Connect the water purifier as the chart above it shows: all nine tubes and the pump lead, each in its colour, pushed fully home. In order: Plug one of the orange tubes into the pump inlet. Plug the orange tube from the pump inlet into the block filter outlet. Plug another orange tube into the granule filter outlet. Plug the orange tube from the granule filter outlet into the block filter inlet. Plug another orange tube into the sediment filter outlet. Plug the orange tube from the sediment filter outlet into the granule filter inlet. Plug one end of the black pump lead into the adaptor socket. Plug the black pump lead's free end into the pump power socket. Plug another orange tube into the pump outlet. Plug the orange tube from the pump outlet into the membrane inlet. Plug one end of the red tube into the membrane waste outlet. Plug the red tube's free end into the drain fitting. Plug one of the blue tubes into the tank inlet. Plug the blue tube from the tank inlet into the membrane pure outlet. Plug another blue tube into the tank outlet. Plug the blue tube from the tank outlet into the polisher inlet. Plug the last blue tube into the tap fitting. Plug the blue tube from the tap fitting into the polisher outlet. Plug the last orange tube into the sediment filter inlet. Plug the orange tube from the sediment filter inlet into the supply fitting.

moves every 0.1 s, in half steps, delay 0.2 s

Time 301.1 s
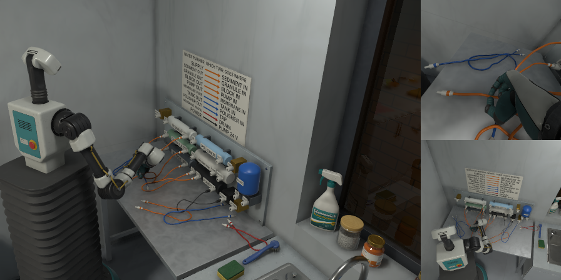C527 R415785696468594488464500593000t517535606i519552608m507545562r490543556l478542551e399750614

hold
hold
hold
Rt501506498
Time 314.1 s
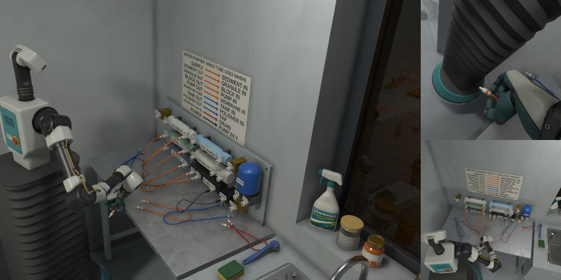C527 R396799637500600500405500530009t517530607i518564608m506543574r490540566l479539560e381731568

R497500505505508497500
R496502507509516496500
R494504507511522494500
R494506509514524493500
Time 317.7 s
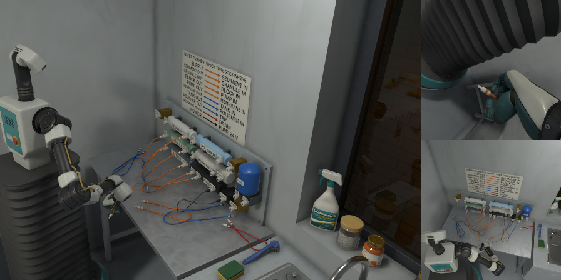C527 R393804642514593535407500537007t517531607i518562608m506543574r490540566l479539560e379720556

Rt500502500i501494500
Ri501494500
Rt500502500i500494499
Rt500503500i500500499
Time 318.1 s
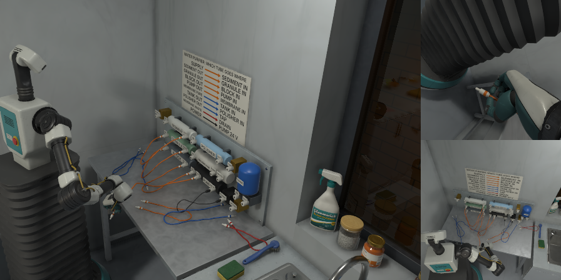C527 R393804642514593535407500537000t517535607i519556609m506543574r490540566l479539560e379720556

Rt500505499
hold
Rt500506499
R499494504
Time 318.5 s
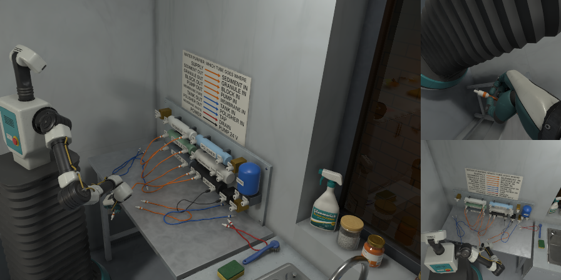C527 R393804642514593535407500537000t517537607i519556609m506543574r490540566l479539560e379720556

R501478504493504505500t500506499
R501460504484506509500t501503497i501496498
R505452505477508511500t501507494i501491495m500500497r500500497l500500498
R506452510473510512500t502511492i502487493
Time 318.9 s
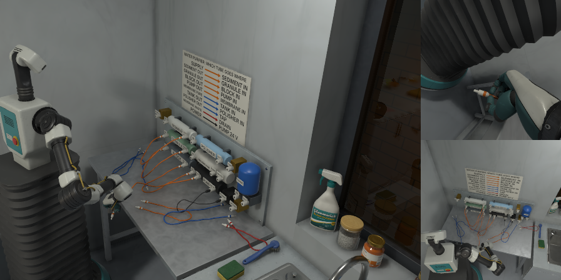C527 R394801642512594531408499539000t517539608i519557609m506543574r490540566l479539560e384717556

R510452512472512516500m500500497r500500497l501500497
R513452515472512516500t501508495i501492495m500500497r500500497
R519454518470512516500t499506497i498495497m500500497r500500497l501501497
R520456521470512514500m500500497r500500497
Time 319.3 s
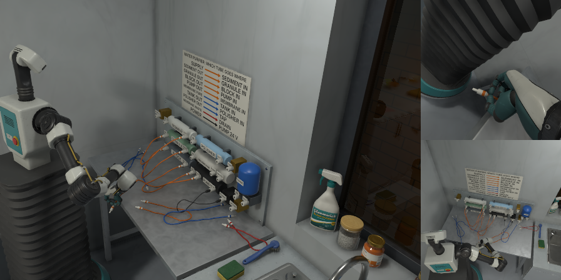C527 R395791642504599511411498546000t519539607i522554608m506543571r490540563l479539557e391715560

R520462521475510513500m500500497r500500497l500500498
R516470520479508510500m500500497r500501497l500500498
R513480517484506509500m500500497l500500498
R508486512490504506500r500501498l500501498
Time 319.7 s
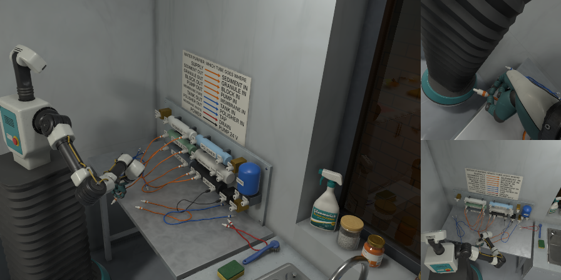C527 R399782646493599490416500554000t517539607i519554608m506544566r490540559l479540554e392724569

R503492507495502503500m500501498
Rr499501499l500501499
Rm500501499l500501499
Rr500501499
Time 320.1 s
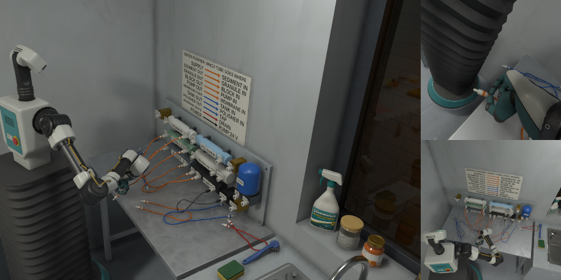C527 R400781647490598485417500556000t517539607i519554608m506544564r490541557l478541552e392727573

R502498502i501495497r500501499
R512500511495504503500t501505497i501496497r500501500
R524504522488510508500t501504498i501496498m500500501r500500501l501500501
R531514527483514513500i501497498m500500502r500500502l501499502
R532524530480516516500m500499503r500499502
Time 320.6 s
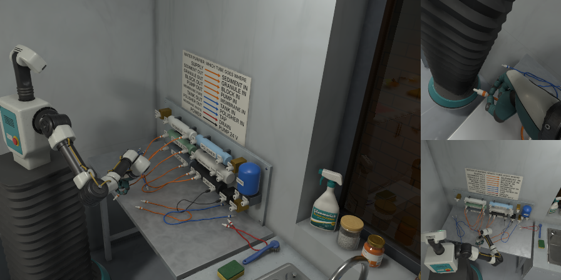C527 R402781648488598483418500558000t518539607i519554608m506545563r490543556l478542551e391732578

R525536524481514514500m500499503r500499502l500499502
R519542518483512513500t500504498
R510538510488508508500i500496498
R503528505
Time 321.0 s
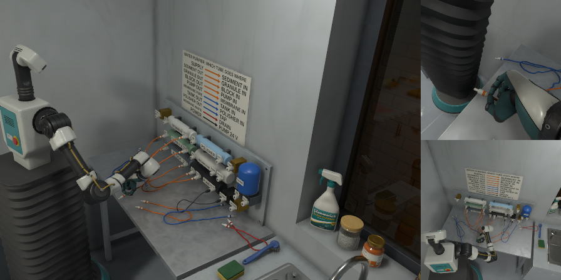C527 R408787653475593472425499566000t518539607i519554608m506544566r490541559l478540554e388742595

R500514502t501505497m500501499r500501499l500501499
R498506500
hold
Rm500500499
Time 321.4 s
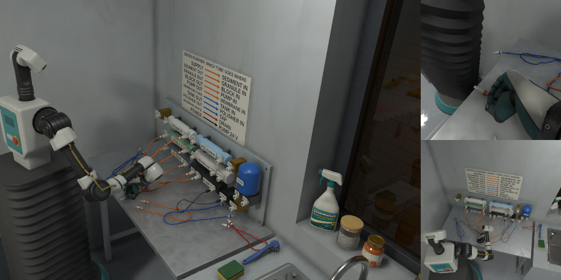C527 R409792654472591470427500568000t518539606i519554608m507544566r490542559l478541553e387744599

Rr500500499l501500499
Rm500500499
hold
Rt500504499i500497499m500500502r500500502l501500501
Rt500501500i500501500m500498504r500500504l501499504
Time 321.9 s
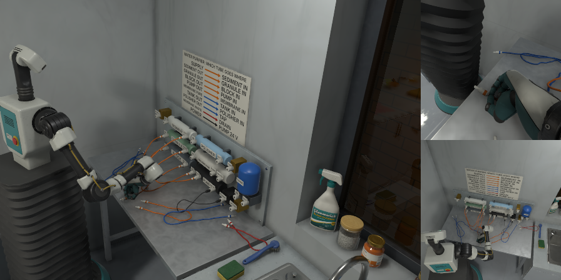C527 R409792654472591470427500568000t518539606i519554607m507545565r490542558l479541552e387744599

Rt500498500i500502500m500499508r500497505l501497505
Ri500502501r500498506l500499505
Ri499502501m500501505l500500504
Rt499497501i499502501l500500502
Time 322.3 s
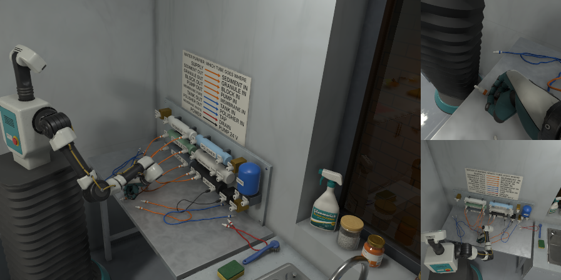C527 R409793654472591470427500568000t518539605i519556607m507543572r490540563l479539557e387744599

Rt499497502
Ri499502502
hold
Rt499499502
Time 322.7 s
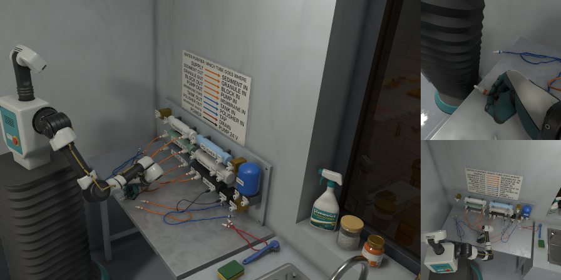C527 R409793654472591470427500568000t518537606i519556607m507544574r490540566l479539559e387744599

Rt499504501i500496501
hold
Rt500504500i501495500
R498502500t500502498i501497498
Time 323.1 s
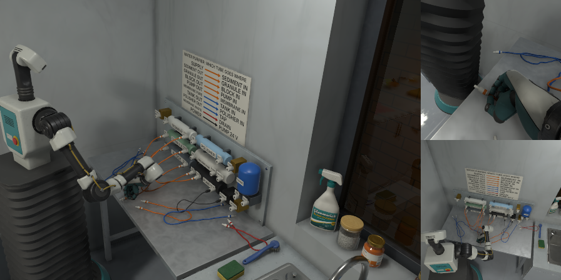C527 R409792654472591470427500568000t518538607i519555609m507544574r490540566l479539559e387744599

Rt500506496i501493496m500500498r500501498l500500498
Rt501511494i502490494m500500497r500500497
Rt501512494i502489494m500500497l501500497
Rm500500497r500500497
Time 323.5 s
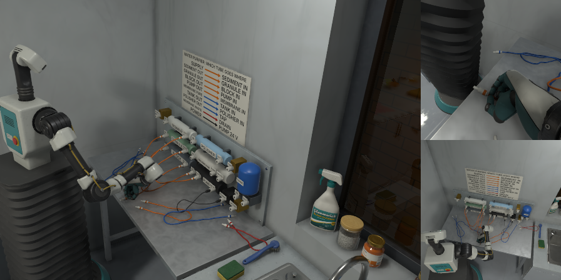C527 R409792654472591470427500568000t518539606i520554608m507544572r490540564l479539558e387744599

Rm500500497r500500497l501500497
Rm500500497r500500497
Rm500500497r500500497l500500498
Rm500500497r499500497l500500498
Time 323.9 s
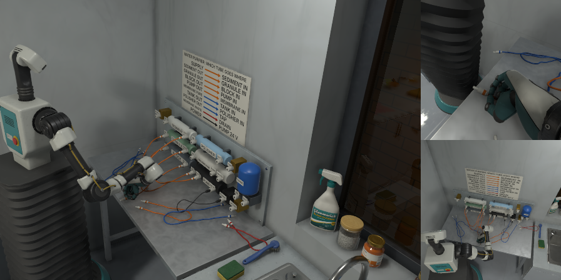C527 R409792654472591470427500568000t518539606i520554608m507544569r491540560l480539555e387744599

Rm500500497r499501498l500501498
Rm500500497
Rr500501499l500501499
Rm500501498r500501499l500501499
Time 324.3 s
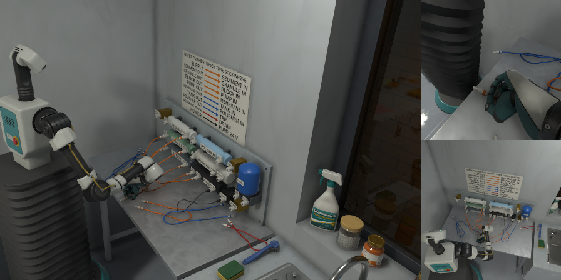C527 R409792654472591470427500568000t518539606i520554608m507544564r490540558l479540552e387744599

hold
R498496500502498498500r500501499l500501499
R496474499506490491500r500502499
R494444499508480481500
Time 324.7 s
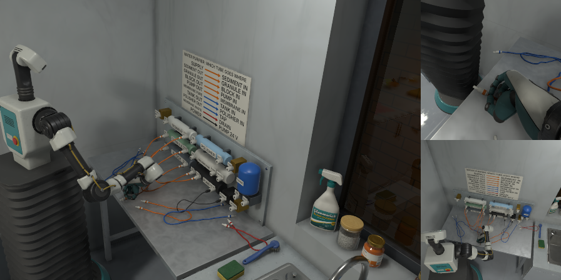C527 R409792654474592470426500567000t518539607i520554608m507545563r490542556l478541551e387744598

R494412499511470470500t500508495i500492495
R498390500510470461500t500507496i500493496
R505384503505486458500t501509495i501492495
R514388509500506455500i502491495
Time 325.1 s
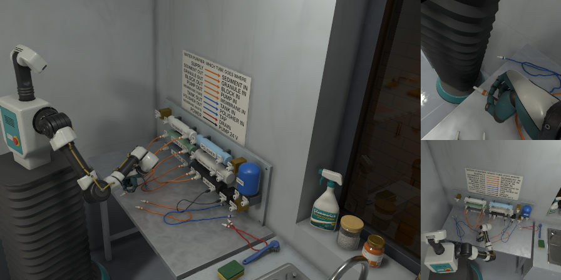C527 R410776653498597474416512553000t518539607i519554608m507545563r490543556l478542551e390739591

R522406513495530458500t501511494i502490494
R526424514496546462500t501512493i502489493
R526442514498556471500
R526452514501558476500
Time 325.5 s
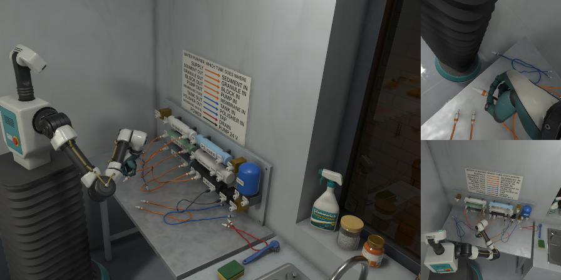C527 R416754655524592469439539569000t518539607i519554608m507545563r490543556l478542551e398732588

R526460514505560479500t501510494i502490494
R526466514508562481500t501509495i502491495
R524472513509562486500t501506497i501494497
R524474513511562486500
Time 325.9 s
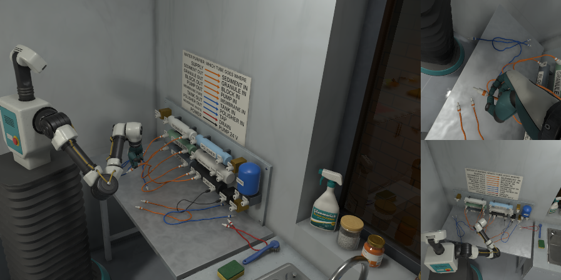C527 R421747657522590463476542588000t518539607i521554609m507545563r490543556l478542551e399731589

R524478513513560488500t500507496i500493496
R522480513514560491500
R524482513518562492500t500506496i500494496
R524484513520560492500t500507496i500493496
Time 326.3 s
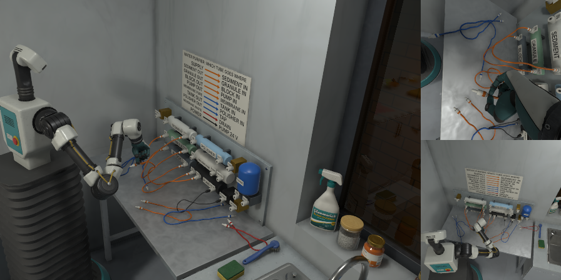C527 R426743660512592464521533592000t518539607i520554609m507545563r490543556l478542551e398734593

R522486513520560494500t501506496i501494496
R522486513519560496500t501508496i501493495
R522488513521560498500t501507497i501493496
R522490513523560499500t501506497i501494496
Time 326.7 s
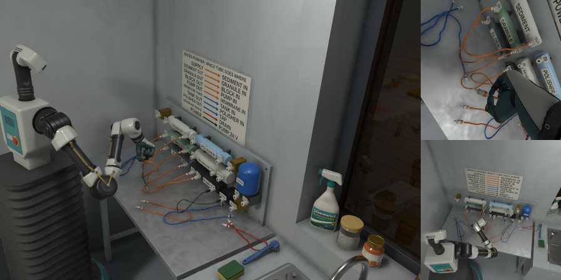C527 R431740663501597475561519577000t517539607i519554609m507545563r490543556l478542551e395738597

R522492513523558499500t501507496i501492495
R522494513525558499500t501507497i501493496
R522496513525558499500t502508496i502492495
R522496513524558501500t502509495i502491494
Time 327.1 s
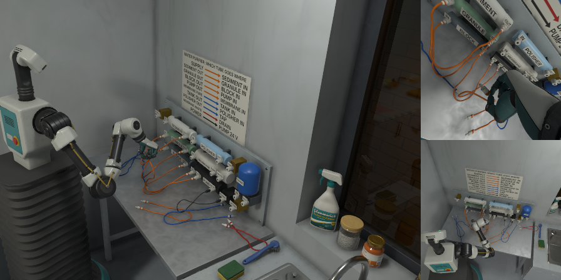C527 R436739666494600495589508545000t517539607i519555609m507545563r490543556l478542551e392741603

R523496515524558501500t501506497i501493496
R523498515526558502500
R523500515524556501500
R525500516524558503500
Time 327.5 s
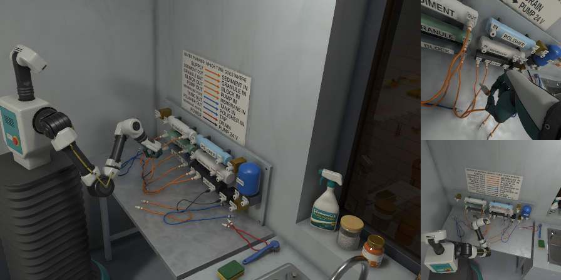C527 R442739670495598519600505500000t517539607i519555609m507545563r490543556l478542551e388745611

R525504516524558503500
R529506519526558502500
R530508521527558498500t501507496
R534510522526558495500t501506497
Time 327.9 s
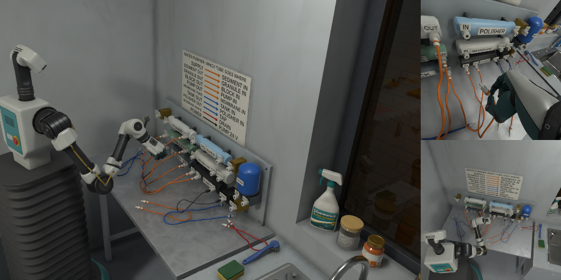C527 R449740674506592538591511459000t517539607i519555609m507545563r490543556l478542551e384747621

R543518528526558495500t502507496i502492495
R552526534521556496500t501506497i501493496
R563544540509548504500
R566556543498534510500t501507496
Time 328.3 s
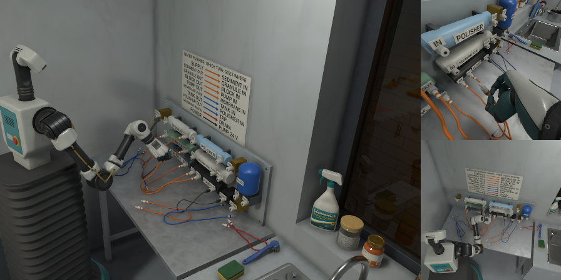C527 R459744680524585546570518431000t517539607i519554609m507545563r490543556l478542551e382747632

R554550536493520513500t502508496i502491495
R534536524493508513500t502509495i502490494
R521514515496502507500t502510494i502489493
R514500509t502512493
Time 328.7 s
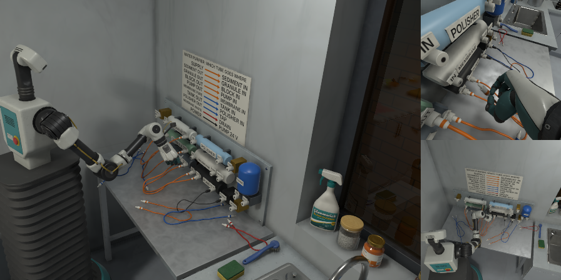C527 R470755687523589539555521419000t517539607i519554609m507545563r490543556l478542551e387741644

R509494506t501508496i501492495
R503496503t499506497i498494496
Rt500506497
hold
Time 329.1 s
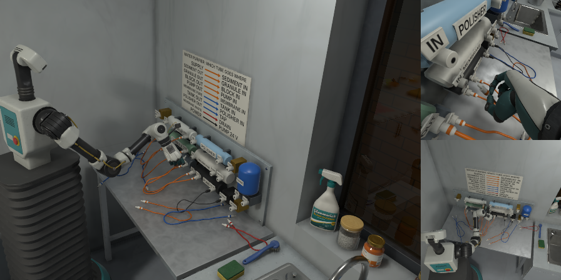C527 R473756689523589539555521419000t517539607i519554609m507545563r490543556l478542551e389738646

hold
hold
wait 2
R497494497
hold
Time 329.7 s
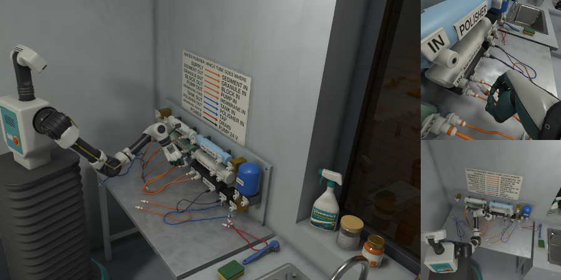C527 R473756689523589539555521419000t517539607i519554609m507545563r490543556l478542551e389739646

hold
R498498500498498500500
R500506502495492503500
R501516504494484509500
R503520505494480511500
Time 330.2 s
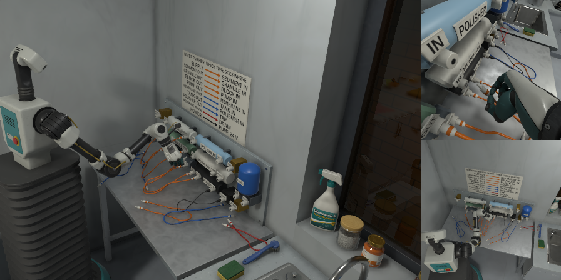C527 R473756688522590538556520420000t517539607i519554609m507545563r490543556l478542551e389738646

R505518505494480511500
R514504511497488505500
R521492515
R517488514500498500500
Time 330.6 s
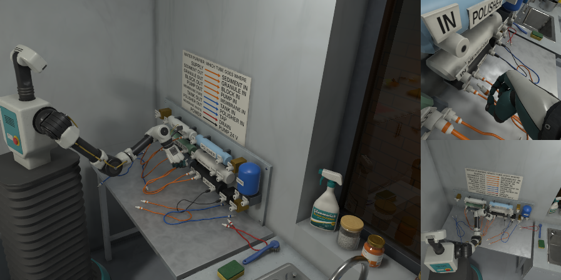C527 R474760690510593536565521427000t517539607i519554609m507545563r490543556l478542551e391736646

R510490508
R507490506
R503492503
hold
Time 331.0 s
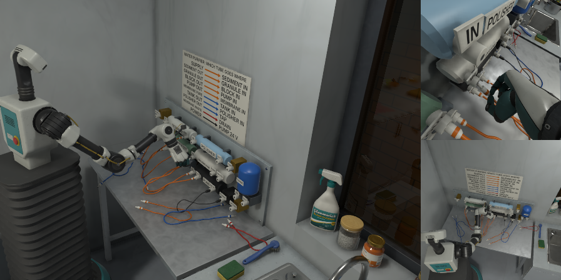C527 R478759692509593536566522428000t517539607i519554609m507545563r490543556l478542551e394733649

R500494502
hold
Rt502508496i502492495
Rt502509495i502491494
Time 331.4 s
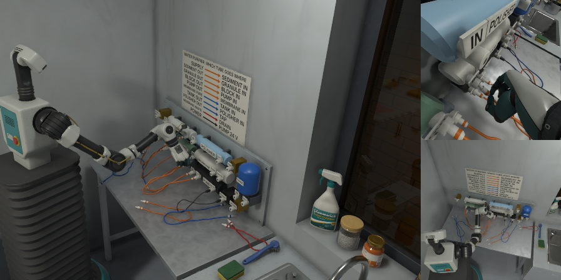C527 R479759693509593536565522428000t517539607i519554609m507545563r490543556l478542551e394733649

Rt502510494i502490493
Rt502511493i502489492
R498490502t502512493i502488492
R498488502
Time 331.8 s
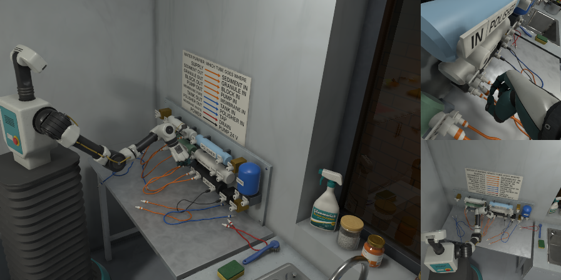C527 R479759693509593536565522428000t518539607i520554609m507545563r490543556l478542551e394733649

R498484500
R498480500
R498478498
R500474498
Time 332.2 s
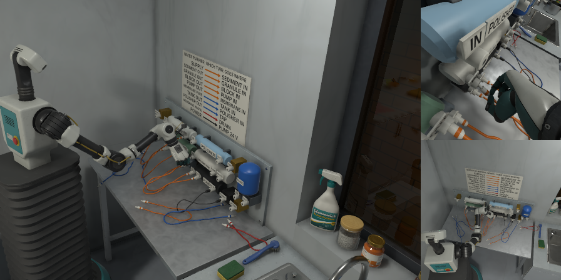C527 R478757692509593536565522428000t517539607i519554609m507545563r490543556l478542551e394733649

R502472500
R503474503500502498500
R503482503503510495500
R501492504506516491500
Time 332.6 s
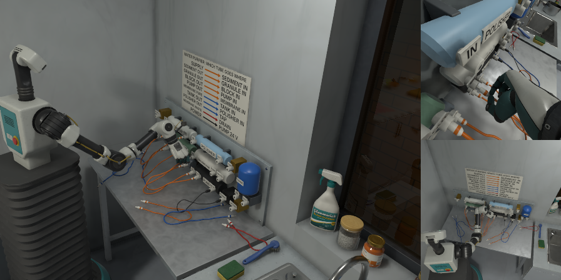C527 R478753692510593536565521427000t517539607i519554609m507545563r490543556l478542551e395732649

R497498503506520489500
R497496503506520489500
R500494502506514491500
R503496503
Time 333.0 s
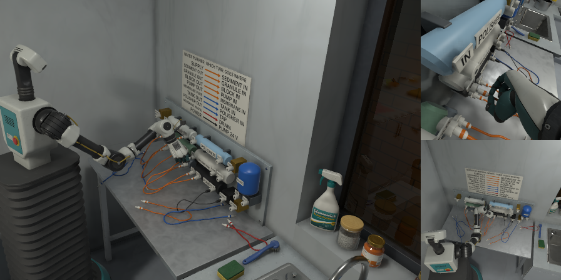C527 R479753692521590538556521420000t517539606i519554609m507545563r490543556l478542551e393733650

R507496506
R508496510
R509494516
R510492519
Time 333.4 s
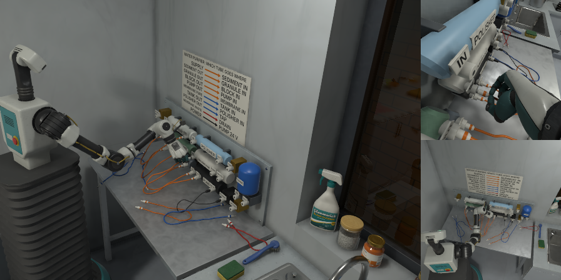C527 R479753692523589538555521419000t517540606i519554609m507545563r490543556l478542551e393733651

R512490519
R515490518
R515490514
R518490512
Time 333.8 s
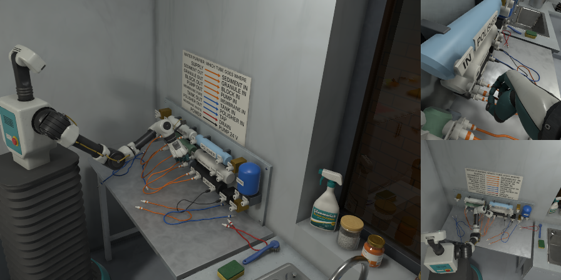C527 R480752693523590538554521419000t516540606i518555609m507545563r490543556l478542551e393731652

R516494512t503511494
R514498509
R507498508
R497498503
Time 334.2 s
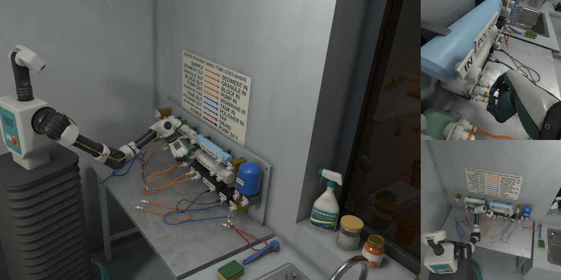C527 R481752693523590538554521419000t515540606i518555609m507545563r490543556l478542551e394731652

R496498501
R494498501
hold
hold
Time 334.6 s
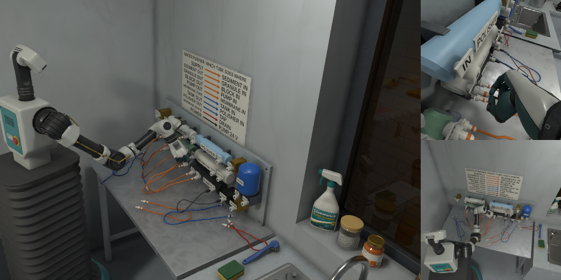C527 R480753693523589539555521419000t515540606i518555609m507545563r490543556l478542551e393732651

R501498504
R505498507
hold
hold
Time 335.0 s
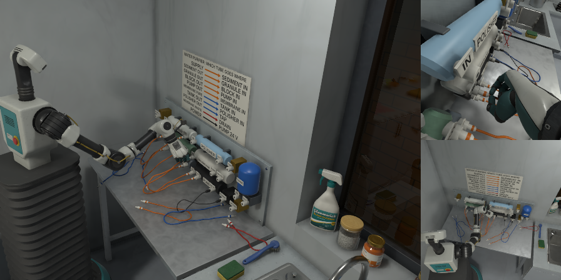C527 R480753693523589538555521419000t515540606i518555609m507545563r490543556l478542551e393732651

hold
Rt504509495i503489493m500500501r500500501l500500501
Rt503503497i501496495m500499505r500498503l501499503
Rt503495500i500503498m500499509r500499505l501498507
Rt503492501i500506499m499499509r500499505l500499504
Rt503491503i499506500l500499502
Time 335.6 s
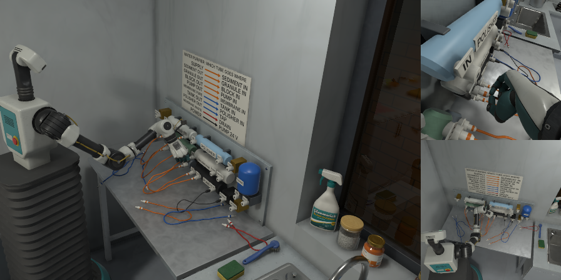C527 R481753693523589539555521419000t515539605i519556608m507544568r490541559l479540554e393732652

Rt503493502r500500502l500500502
Rt500499500m500500501r500500502
Rl500500502
R488490491500498498500i500499500m500500501r500500502
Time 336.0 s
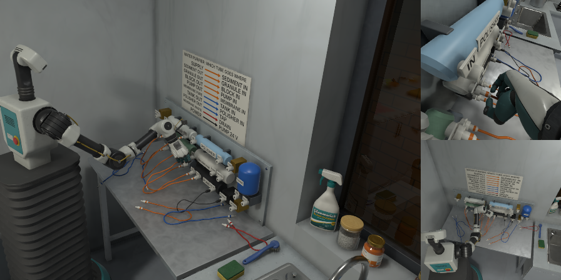C527 R481753694523589539555521419007t518531607i518562608m506543573r490541563l478540557e394732652

R473484482504498493500
R450472467505498487500l501500501
R428460454507498485500r500499501
R417450447507492485500
